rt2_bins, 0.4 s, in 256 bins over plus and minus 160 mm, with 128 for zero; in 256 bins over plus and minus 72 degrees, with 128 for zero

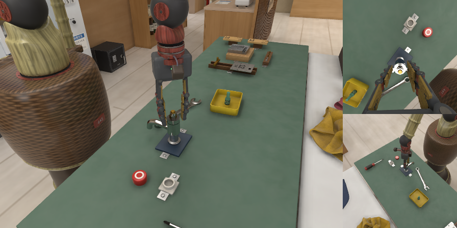R 503 -34 930, 0 0 -100, -84 -54 0, 46. Camera 695 -522 1302, -31 76 -58, 94 35 -4

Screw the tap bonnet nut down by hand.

0 128 128 128 128 128 187 212
